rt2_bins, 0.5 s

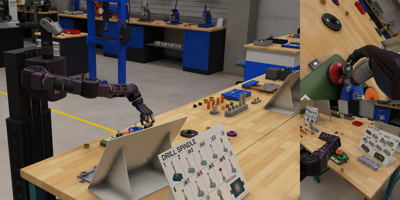R 578 143 932, -1 -4 -100, 100 -7 0, 35, tips 13 15 104, 20 63 105, 5 63 105, -8 33 55, -18 33 50. Base. Camera 1416 -1662 1671, -40 87 -29, 91 42 2

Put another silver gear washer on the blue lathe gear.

0 128 97 176 128 128 125 122 128 126 128 128 131 128 128 131 128 128 128 128 128 128 128 128 128 128
